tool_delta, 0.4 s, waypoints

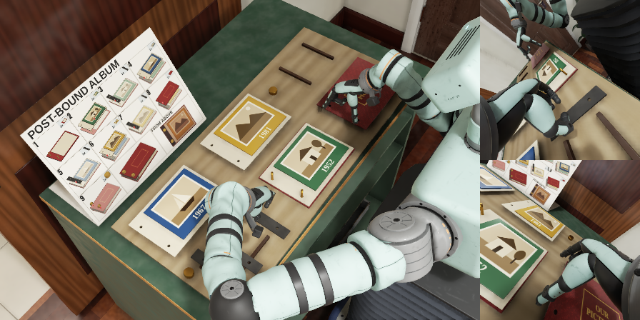R 186 1147 930, -15 97 -20, -80 0 60, 56, tips 13 -8 104, 13 83 106, 6 36 62. L -23 1177 655, 0 100 0, -60 0 -80, 12, tips 14 -22 91, 14 -57 92, 6 -37 63. Base. Camera 1226, -5 82 57, 100 6 0

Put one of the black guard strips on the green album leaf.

R500500500500500500501t500500500i500503499m500500500 L497497514500500503511t499508500i499492499m500500500 B500500500
